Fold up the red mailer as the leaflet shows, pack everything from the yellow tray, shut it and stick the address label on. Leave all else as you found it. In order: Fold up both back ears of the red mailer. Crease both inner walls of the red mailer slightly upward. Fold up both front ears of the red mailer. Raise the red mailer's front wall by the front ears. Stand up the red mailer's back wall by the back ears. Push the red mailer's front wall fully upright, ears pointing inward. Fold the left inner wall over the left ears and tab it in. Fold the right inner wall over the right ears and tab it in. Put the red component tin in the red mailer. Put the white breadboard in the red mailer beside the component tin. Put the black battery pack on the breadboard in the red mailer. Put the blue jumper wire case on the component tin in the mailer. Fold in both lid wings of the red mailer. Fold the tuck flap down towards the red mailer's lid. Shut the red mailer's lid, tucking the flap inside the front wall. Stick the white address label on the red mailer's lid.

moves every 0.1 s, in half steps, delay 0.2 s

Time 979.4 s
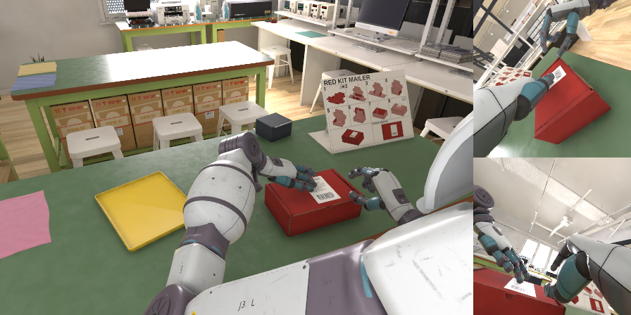C531 R581637436462547580498413550017t521532653i523585655m509554593e698645318 L528654449502596526407512465027t572372591i542337633m505313629e474621323

R508524535 L514522454i502495496
R503530519 L509536476i501494496
R502532507 L506546490i500496496
R500526500 L501542496i499498499
Rt500496501 Li499502502
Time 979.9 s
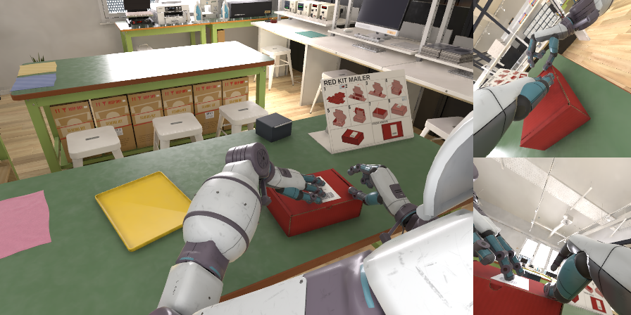C531 R584642445462546580498413549015t521533653i523585655m509554593e700645325 L532656438501596527407511464032t572372591i540328625m506311626e471622313

Rt499491502 Li501503503
Rt499488502
Rt499486502 L503514503
Rt498485502 L514510503m501500501
Rt498483502 L528504505
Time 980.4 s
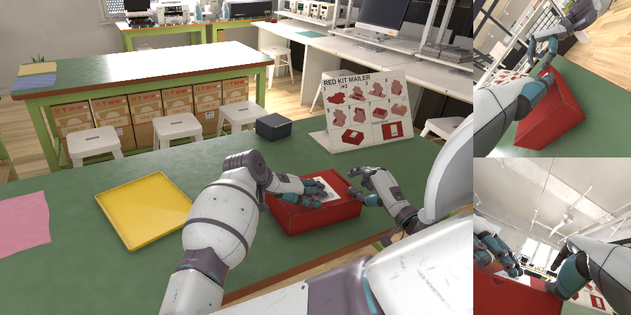C531 R584643445462547579497414550009t523540652i523585655m509554593e700645324 L532659437504596527407514465035t572372591i536323619m506310625e472623311

Rt498482502 L531502514
Rt497481502 L522504526i503504505
Rt497480502 L506508539
Rt497480502 L491508550
Rt497479502 L482508557
